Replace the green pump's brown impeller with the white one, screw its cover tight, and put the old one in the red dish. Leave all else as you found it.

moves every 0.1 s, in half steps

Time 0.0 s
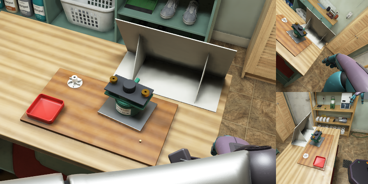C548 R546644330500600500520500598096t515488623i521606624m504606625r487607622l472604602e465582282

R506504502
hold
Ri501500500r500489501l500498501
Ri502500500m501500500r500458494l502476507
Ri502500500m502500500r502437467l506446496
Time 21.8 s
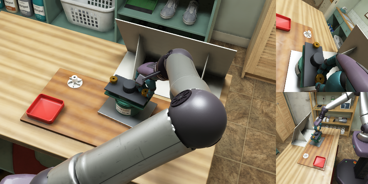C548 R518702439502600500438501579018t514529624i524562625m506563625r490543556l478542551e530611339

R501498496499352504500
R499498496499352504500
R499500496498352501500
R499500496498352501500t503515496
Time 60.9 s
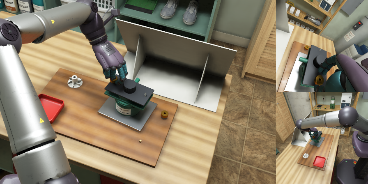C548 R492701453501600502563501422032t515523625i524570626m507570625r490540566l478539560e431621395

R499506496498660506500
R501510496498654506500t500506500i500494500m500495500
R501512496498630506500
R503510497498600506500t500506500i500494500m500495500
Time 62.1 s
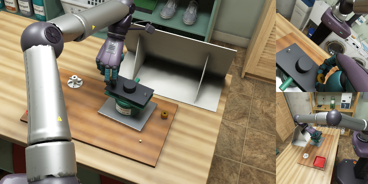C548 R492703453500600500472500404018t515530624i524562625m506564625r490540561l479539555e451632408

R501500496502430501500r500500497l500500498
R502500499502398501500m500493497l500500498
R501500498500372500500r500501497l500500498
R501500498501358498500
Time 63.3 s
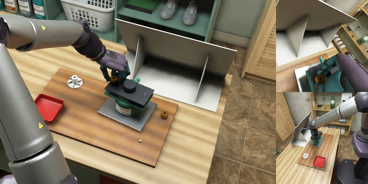C548 R492703453499600499595501530018t516529625i524561625m506562625r490542556l478541551e432603378

R502500494502366499500
R502500494502390499500
R501500496502414499500t498518494m500496498r500501500
R503500497502426499500e609468472
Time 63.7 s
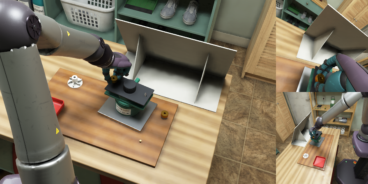C548 R492703453499600499561501579018t516529625i524562626m506563625r490543556l478541551e450592369

R503500497502432501500
R505500495502438501500
R505500495502442501500e623490474
R505500497502444501500
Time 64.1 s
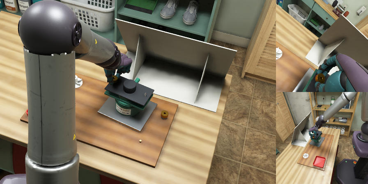C548 R492703453500600499531501595018t516530624i525562626m506563625r490543556l478541551e469589365

R505500497502444501500e623506474
R507500498502444501500
R505500497502438501500e632524472
R505500497502428501500e640536472
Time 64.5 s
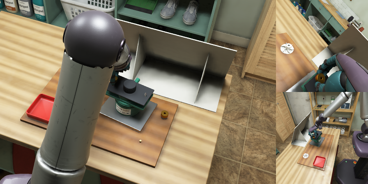C548 R491703453500600499499501600018t516530624i525562626m506564625r490543556l478541551e487590362

R505500497501418502500
R504498499501404502500e647564480
R506498500501386502500i498491497m500493498
R504498499503368503500
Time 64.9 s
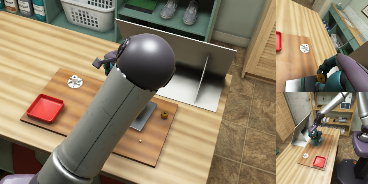C548 R492703452501600499448501585018t515530624i524562626m506564625r490543556l478541551e509598359

R504498499503358503500
R506498500501352502500
R504498499501352502500
R504500499500352500500
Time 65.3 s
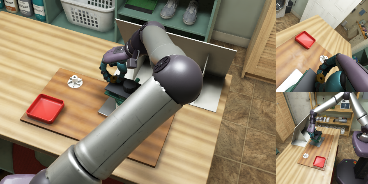C548 R492703452500600500402500522018t515530624i524562626m507564625r490543556l478541551e525616366

R504500499500352500500
R502498499500352500500
R502498499500350500500
R502496499498350499500
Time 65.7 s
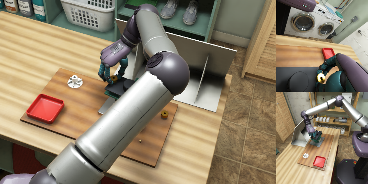C548 R492703453500600502417500444018t515530624i524562626m507564625r490543556l478541551e523629383

R502496499498350499500
R501494498499362498500
R501494498499384498500
R499494498499416498500
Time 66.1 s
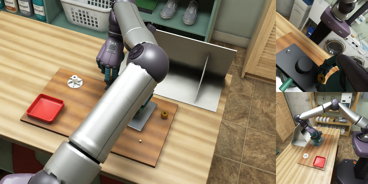C548 R492702453499600501475501403018t513530624i524562626m507565626r490543556l478541551e513633395

R501496498498450499500t503516496
R501496498498476499500
R501498498
hold
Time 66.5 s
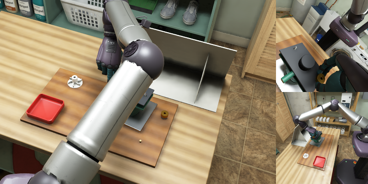C548 R492702453499600500490500400018t514530624i524562626m507564625r490543556l478541551e510633397

hold
R501490498501522498500
R501480498501542498500
R501472498501552498500
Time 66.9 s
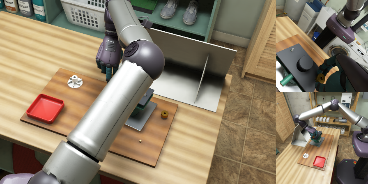C548 R492700453500600500478500402018t514530624i524562626m507564625r490543556l478541551e511633396

R501468496500552500500
R498470499500558500500
R495476505500572500500
R483490516502596501500
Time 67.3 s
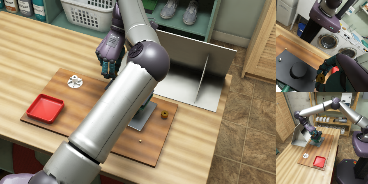C548 R492696453501600500446501416018t514530624i524562626m507564625r490543556l478541551e513631393

R469506531502620501500
R457524542501636502500e541488455
R451536549501644502500
R451548549501646502500t503516495i497490496
